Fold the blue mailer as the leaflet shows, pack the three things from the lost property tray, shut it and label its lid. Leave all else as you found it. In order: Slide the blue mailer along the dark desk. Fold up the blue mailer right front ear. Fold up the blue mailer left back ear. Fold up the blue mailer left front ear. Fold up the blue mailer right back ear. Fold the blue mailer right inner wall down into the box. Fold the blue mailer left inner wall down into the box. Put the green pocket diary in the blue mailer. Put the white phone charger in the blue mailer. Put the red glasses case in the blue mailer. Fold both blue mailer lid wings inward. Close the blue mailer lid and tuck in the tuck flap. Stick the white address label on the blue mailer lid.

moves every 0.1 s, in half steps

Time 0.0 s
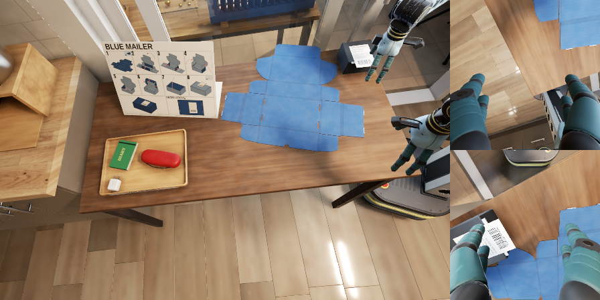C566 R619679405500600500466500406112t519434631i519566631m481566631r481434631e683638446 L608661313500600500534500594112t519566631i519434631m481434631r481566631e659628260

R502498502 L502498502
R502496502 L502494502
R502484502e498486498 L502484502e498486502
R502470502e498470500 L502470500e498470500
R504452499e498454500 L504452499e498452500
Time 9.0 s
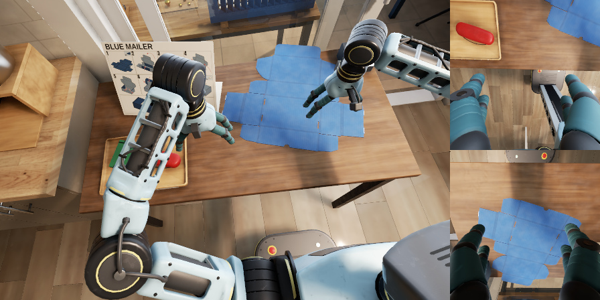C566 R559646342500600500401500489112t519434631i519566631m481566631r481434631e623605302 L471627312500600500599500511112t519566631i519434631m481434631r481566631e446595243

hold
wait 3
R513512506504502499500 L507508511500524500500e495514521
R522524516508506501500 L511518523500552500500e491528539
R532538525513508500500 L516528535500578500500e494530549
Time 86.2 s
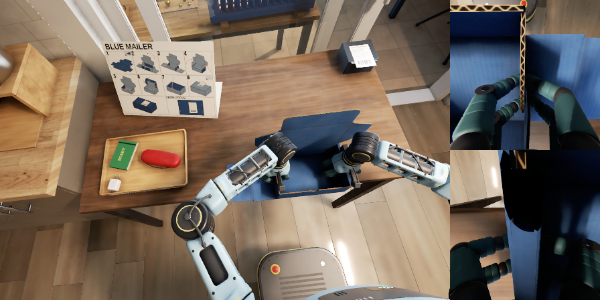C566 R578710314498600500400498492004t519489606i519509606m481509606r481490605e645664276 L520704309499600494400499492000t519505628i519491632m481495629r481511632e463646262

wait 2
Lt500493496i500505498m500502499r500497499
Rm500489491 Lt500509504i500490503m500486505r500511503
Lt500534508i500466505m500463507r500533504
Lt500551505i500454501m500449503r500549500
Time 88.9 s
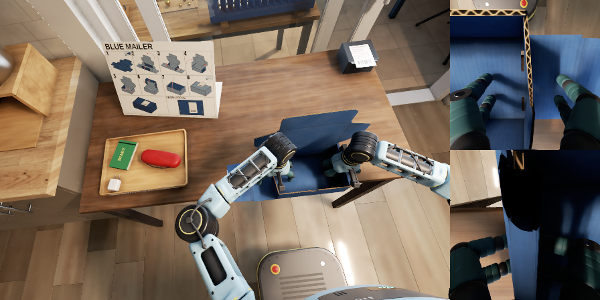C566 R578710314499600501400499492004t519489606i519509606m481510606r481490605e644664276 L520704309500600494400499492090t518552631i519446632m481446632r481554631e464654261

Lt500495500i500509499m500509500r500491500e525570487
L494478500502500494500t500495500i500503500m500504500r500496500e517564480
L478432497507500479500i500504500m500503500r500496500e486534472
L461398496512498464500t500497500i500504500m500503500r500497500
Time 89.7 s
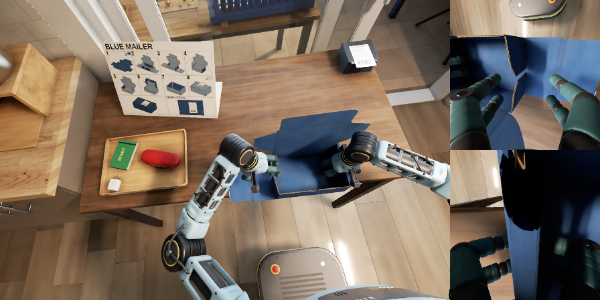C566 R578710314499600500400499492004t519489606i519509606m481509606r481490605e644664276 L509685307540591505409541493071t518544631i519457632m481457632r481543632e453664246

L429484455515496423500
L435494442515494423500
L444506428517492425500
L451514420515490429500e472504337
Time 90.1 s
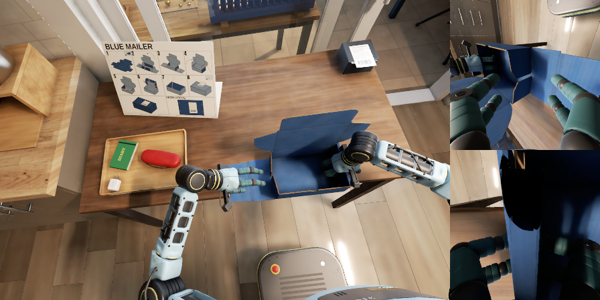C566 R578710314499600500400499492004t519489606i519509606m481509606r481490606e644664276 L498684297575564515436577495074t518546631i519455631m481455632r481545632e441665220

L456526410512486432500e508534343
L458538404510484434500e543564352
L466562406503482440500e563572369
L474578420499484451500
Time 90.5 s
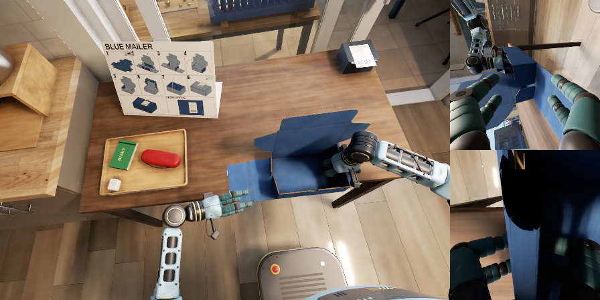C566 R578710314499600500400499492004t519489606i519509606m481509606r481490606e644664276 L492690281592531525469595496075t518546631i519455631m481455632r481545632e446673194

L489582452498490470500
L497572482
L501550509
L501530523
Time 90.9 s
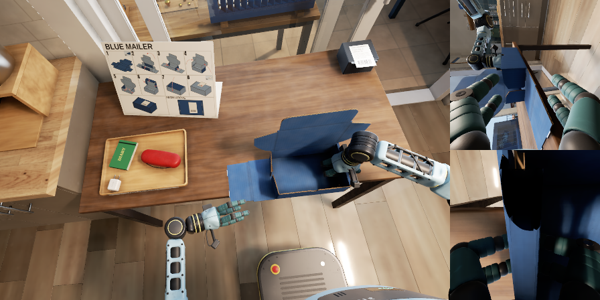C566 R578710314499600500400499492004t519489606i519509606m481509606r481490606e644664276 L490701279593522528479597494075t518546631i519455631m481455632r481545632e452680188

L501514536502502501500
L499502540506504502500
L499490527512504502500
L500478513516504503500
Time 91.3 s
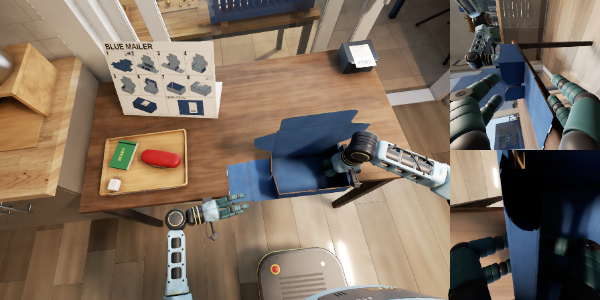C566 R578710314499600500400499492004t519489606i519509606m481509606r481490606e644664276 L490702284594521527478598499075t518546631i519455631m481455632r481545632e452682194

L500468500518506502500
L502466501518508502500e494492506
L499474516512510502500
L498482537506510502500
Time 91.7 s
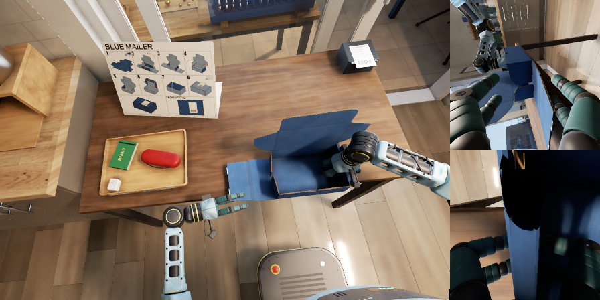C566 R578710314499600500400499492004t519489606i519509606m481509606r481490606e644664276 L490697285595520524477597509075t518546631i519455631m481455632r481546632e451681196

L495490553497510501500
L495494564493510502500r500500499
L493496571487512500500
L493498578483514501500
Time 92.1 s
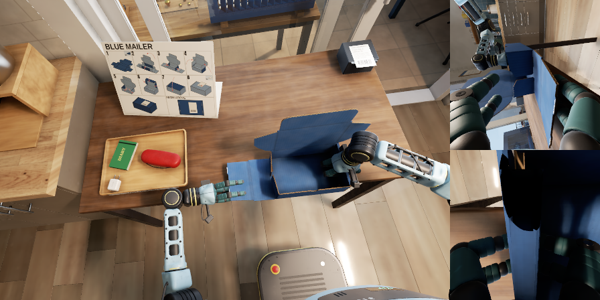C566 R578710314499600500400499492004t519489606i519509606m481509606r481490606e644664276 L488696296596521516478597506075t518546631i519455631m481455632r481547631e451681210

L494498576481514500500r500499500
L495496564483512501500
L499496542r500498500
hold
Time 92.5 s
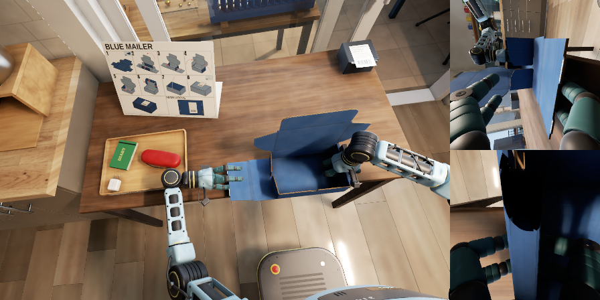C566 R578710314499600500400499492004t519489606i519509606m481509606r481490606e644664276 L487696306597522508478598499075t518546631i519455631m481455632r481546631e453679227

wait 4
Lr500499501
L504498501
hold
hold
L504500499r500498500
hold
hold
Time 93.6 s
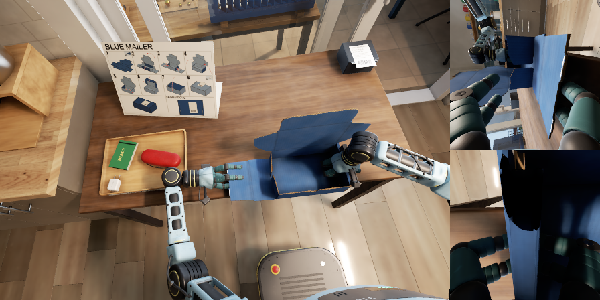C566 R578710314499600500400499492004t519489606i519509606m481509606r481490606e644664276 L488696306597522508478598499075t518546631i519455631m481455632r481545631e454679228

L503498499t500499500r500499500
L502490494499500497500t500492492i500510486m500510486r500501500
L501482492500498494500t500488490i500512492m500511492r500494500
L501470490501498490500t500488500i500519500m500518500r500479499
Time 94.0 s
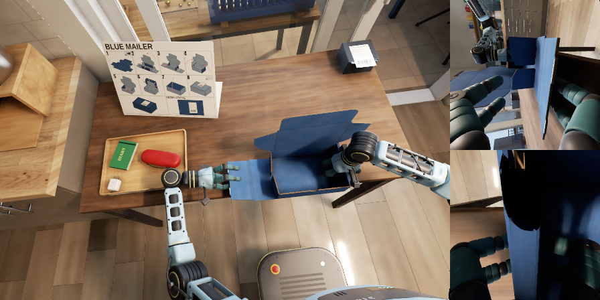C566 R578710314499600500400499492004t519489606i519509606m481509606r481490606e644664276 L488694306598520509480598498057t518538624i519464624m481464624r481543631e453679227

L505458491503496486500t500484503i500525502m500525502r500465494
L516442495503498480500t500484504i500526500m500526500r500465492
L528428499503500473500t500486498i500521493m500522493r500474489e504508495
L539422503503500467500t500492496i500510492m500511493r500488490e510512501
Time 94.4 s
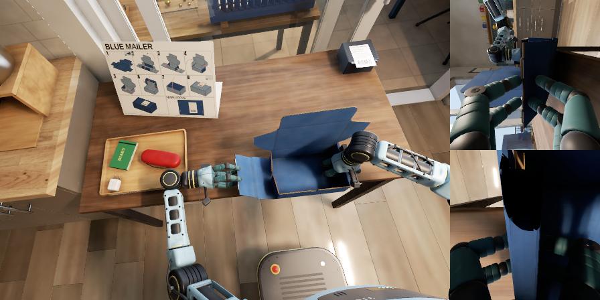C566 R578710314499600500400499492004t519489606i519509606m481509606r481490606e644664276 L490684305599508510492600499015t518521627i519490624m481490624r481510624e453680225

L549424504503500465500t500501498i500497498m500497499r500503497
L559430505503500465500t500505497i500492496m500492497r500508496
L568438506504500470500t500510489i500481492m500481491r500523491
L572450505503500472500t500513493i500478496m500479495r500526492
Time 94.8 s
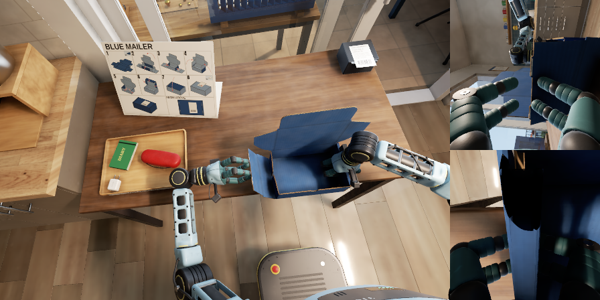C566 R578710314499600500400499492004t519489606i519509606m481509606r481490606e644664276 L500672306599489510511599501030t518526620i519480618m481480618r481522618e457684225

L574464506502500475500t501510494i500482498m500482497r500520496
L570476506501500479500t501509497r500509500
L563486506501500484500t500506497r500503502
L553494505502500488500
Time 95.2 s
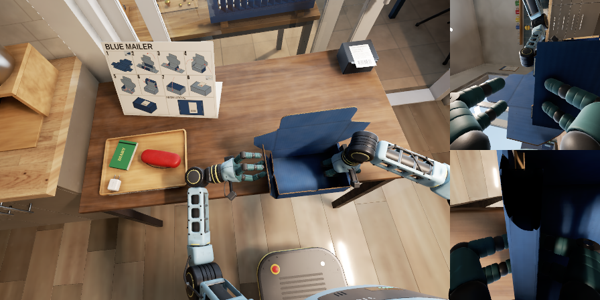C566 R578710314499600500400499492004t519489606i519509606m481509606r481490606e644664276 L511668307597477509523597502050t519532616i519466617m481466617r481533616e463689226

L543502504501500490500t500506499
L529516501t500503501
L516530501r500502501e509506499
L508542501499500502500t500502501
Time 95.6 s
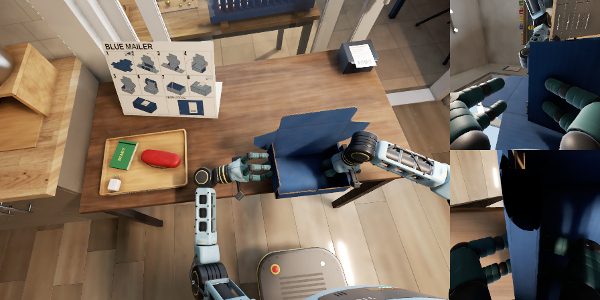C566 R578710314499600500400499492004t519489606i519509606m481509606r481490606e644664276 L516671308596474509526597503051t518533616i519466617m481466617r481534617e467691226

L504548499499500504500t500501501r500502501
L504548499499500510500
L504542499500500513500
L504528501500500513500
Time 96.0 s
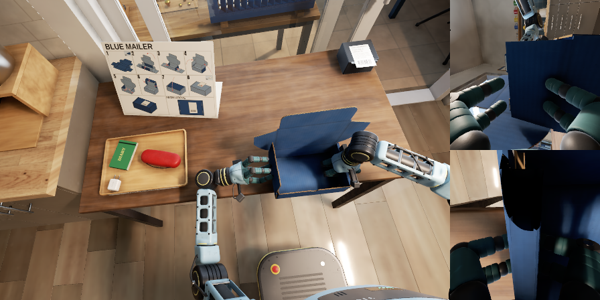C566 R578710314499600500400499492004t519489606i519509606m481509606r481490606e644664276 L516678307597479509521598502052t518534617i519466617m481466617r481534617e467691226

Lt500501500
hold
L503500499
hold
hold
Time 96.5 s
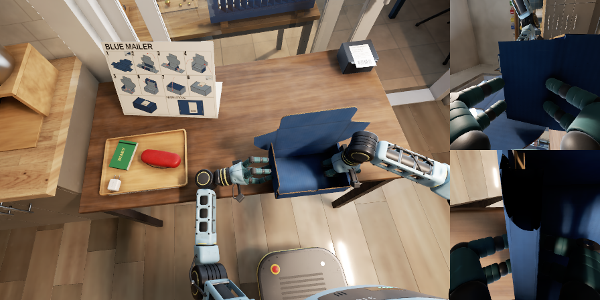C566 R578710314499600500400499492004t519489606i519509606m481509606r481490606e644664276 L516679308598481509519598502052t518534617i519466617m481466617r481535617e466691226

L508506501499500510500t500494495i500506495m500506495r500494495
L515514501497500522500r500493495
L519520500497500535500t500494495i500506495m500506495r500494495
L521522501496500543500t500497497i500504496m500504496r500496496
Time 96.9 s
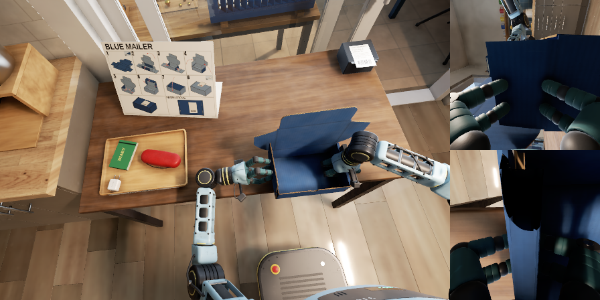C566 R578710314499600500400499492004t519489606i519509606m481509606r481490606e644664276 L518682308599494510506600501040t518527612i519472613m481472613r481528612e464690226

L518524502496500549500t500495498i500508497m500508497r500492497
L516524501494500555500t500490495i500516492m500515492r500485493
L515524501494500563500t500501500i500500499m500500499r500501500
L515520501494500570500t500503501i500495501m500496501r500505501e457446528
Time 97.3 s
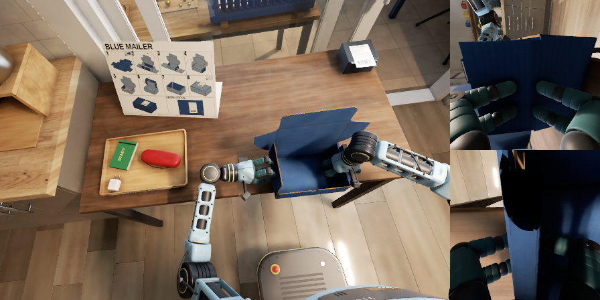C566 R578710314499600500400499492004t519489606i519509606m481509606r481490606e644664276 L521687308596528509473596497026t519523609i519480608m481480608r481520609e459684228

L514514503495500559500i500490503m500491503
L510508501496500537500i500492503m500493503
L506502500499500516500i500493502m500494502
Lm500495502
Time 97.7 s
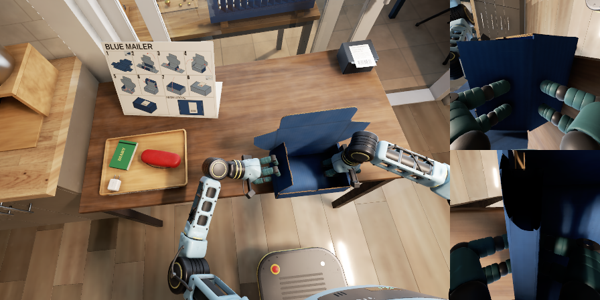C566 R578710314499600500400499492004t519489606i519509606m481509606r481490606e644664276 L522689308588547508453588496036t519526611i519474610m481474610r481526610e454678231

Li500495502m500495502
R502500501500500500500 L503500499i500494502
hold
Li500495502
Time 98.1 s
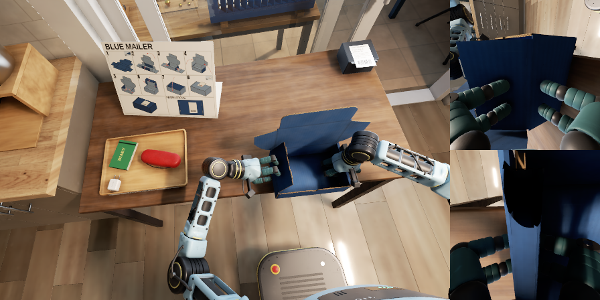C566 R578710314499600500400499492004t519489606i519509606m481509606r481490606e645664276 L521689308587548508452588496037t519526611i519473611m481473611r481526610e454678231

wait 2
R501508496
R502514494499500497500 L505500497499500502500
L513502498497500514500m500497501
R502514494 L522504499497500528500i500496501
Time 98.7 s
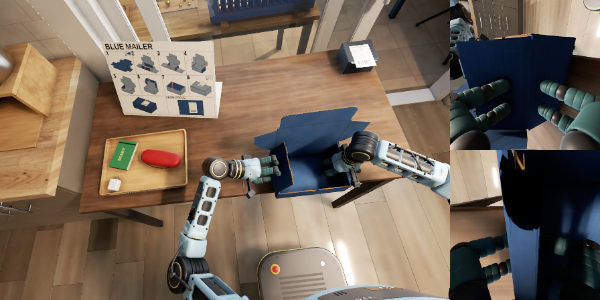C566 R578710314499600500400499492004t519489606i519509606m481509606r481490606e645664276 L522689308586550508450587495037t519526611i519473611m481473611r481526610e454678232

L525506500497500541500
L525506500496500549500m500497500
L521510501494500555500
L517514499494500557500i500497500m500498500
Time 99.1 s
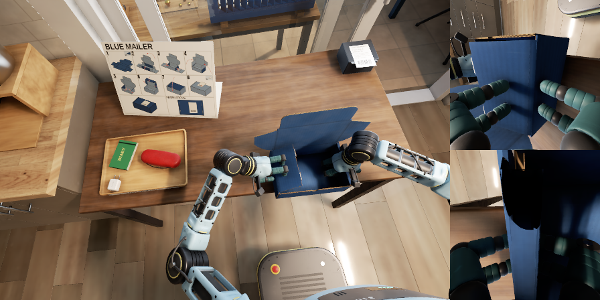C566 R578710314499600500400499492004t519489606i519509606m481509606r481490606e645664276 L525691308570571507430571493037t519526611i519473611m481473611r481526610e454673238

L513516500495500559500
L508520501495500559500
L506522500495500559500
L504524499494500557500
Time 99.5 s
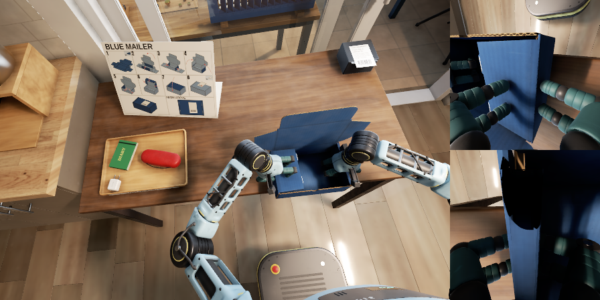C566 R578710314499600500400499492004t519489606i519509606m481509606r481490606e645664276 L525695308543590504410543491037t519526611i519473611m481473611r481526610e458669248

L504528499495500553500m500498500
L503530499494500549500
L503530499496500543500i500497500
L501532498496500537500
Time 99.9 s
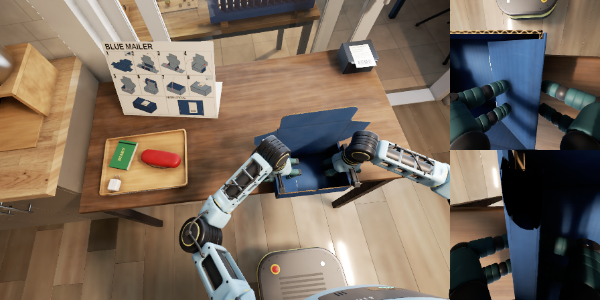C566 R578710314499600500400499492004t519489606i519509606m481509606r481490606e645664276 L525699308515599501402515490037t519526611i519473611m481474611r481526610e465666256

L501534498497502527500
L501534498498502518500
L501532498
L501528498498500506500i500497500
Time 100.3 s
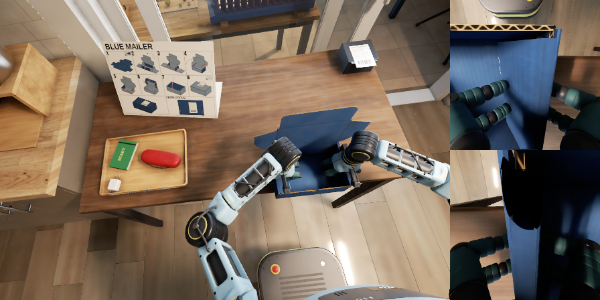C566 R578710314499600500400499492004t519489606i519509606m481509606r481490606e645664276 L525705308502600500400502491037t519526611i519473611m481474611r481526611e468666258

L501520498
L501512498499500502500
hold
hold
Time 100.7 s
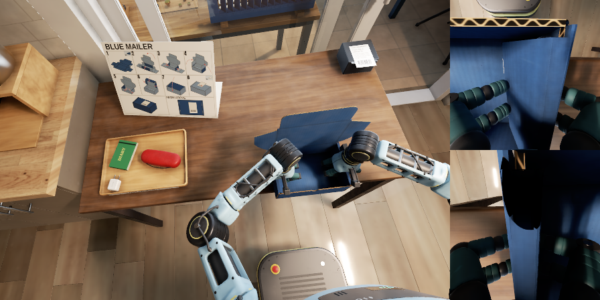C566 R578710314499600500400499492004t519489606i519509606m481509606r481490606e645664276 L524707308500600500400500491037t519526611i519473611m481473611r481526611e469666258

hold
L499504497t500495498i500507497m500508497r500492497
L496506499t500489494i500516491m500516491r500484491
L494506498t500486491i500522486m500522486r500479486
L496504499t500489493i500517489m500517489r500482488
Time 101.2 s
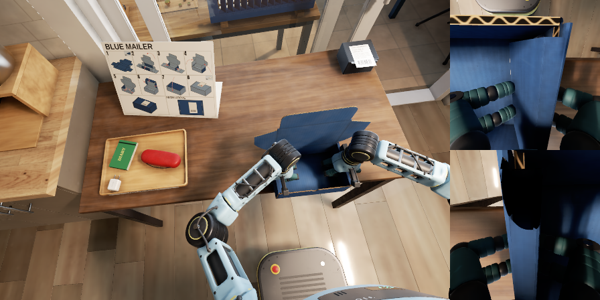C566 R578710314499600500400499492004t519489606i519509606m481509606r481490606e645664276 L523708308500600500400500490020t519520607i519483606m481483606r481520607e468667257

L500500500t500488493i500513492m500513492r500482488
L500498500i500510495m500510494r500484490
L501496498i500506497m500507496r500486491
L503496499t500494495i500504499m500504498r500489493
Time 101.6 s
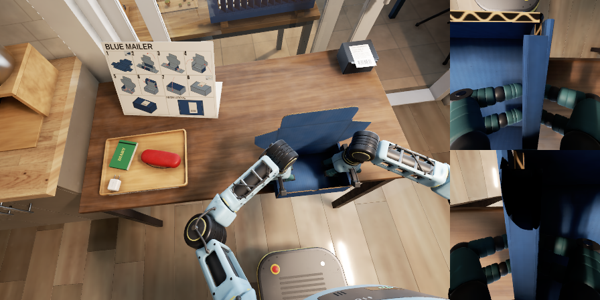C566 R578710314499600500400499492004t519489606i519509606m481509606r481490606e645664276 L522708308500600500400500490005t519513606i519492602m481492602r481512605e467667257

R499514496499500496500 L503496499t500490494i500507498m500508498r500485491
L503494499
L503494499i500508497
L503492499t500492494m500509495
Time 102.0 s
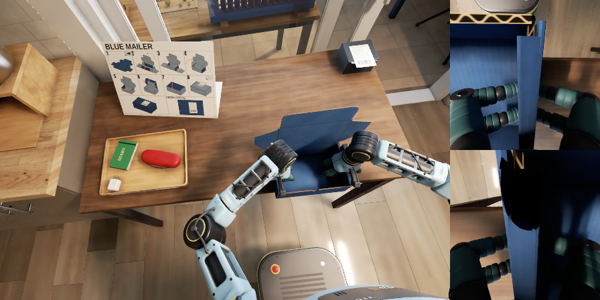C566 R578710314499600500400499492004t519489606i519509606m481509606r481490606e645664276 L521708308500600500400500490004t519511606i519491605m481491605r481511606e467667256

L501492498
L501492498
L501492498
hold
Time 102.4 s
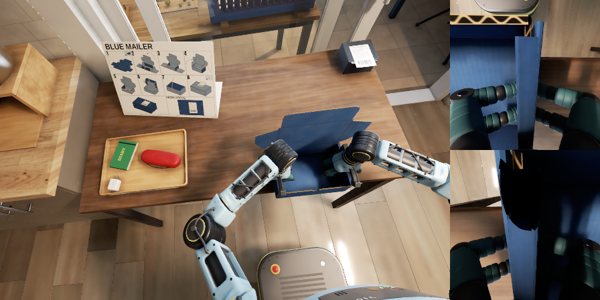C566 R578710314498600500400498492004t519489606i519509606m481509606r481490606e645664276 L521707308500600500400500491004t519511606i519491605m481491605r481511607e466666256

L500494500
hold
hold
hold
L501504498t500494495i500507496m500508496r500488490
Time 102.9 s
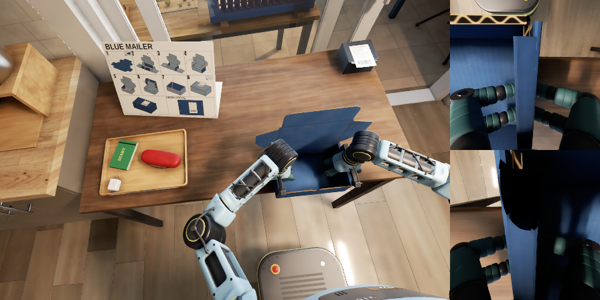C566 R578710314498600500400498492004t519489606i519509606m481509606r481490606e645664276 L521707308500600500400500491004t519511606i519491606m481491606r481511607e466666257

L501512498t500496496i500504498m500505498r500490492
L503518499t500497497i500502500m500503499r500492493
L504522499t500498498i500501501m500501500r500493494
L504522499i500500501r500494495
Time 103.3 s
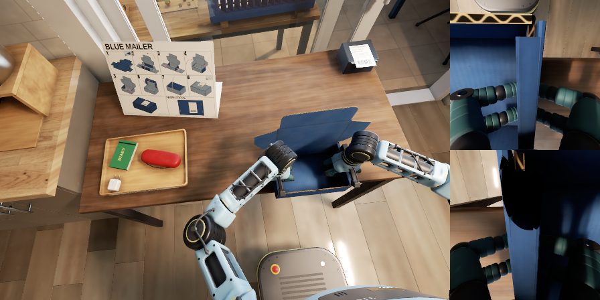C566 R578710314499600500400499492004t519489606i519509606m481509606r481490606e645664276 L521709308500600500400500490005t519512606i519491606m481491606r481511606e467667256

L504526499t500498499i500499502m500500501r500495496
L504528499t500499500m500500501r500496498
L504528499t500500501i500502498m500501499r500498501
L505524497i500502498r500499503
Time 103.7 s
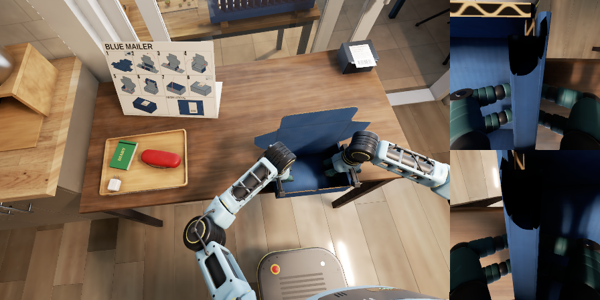C566 R578710314499600500400499492004t519489606i519509606m481509606r481490606e644664276 L521710308501600501400501490006t519512606i519490607m481490606r481511603e466667256

L505526497
L505526497i500501499m500501500
hold
hold
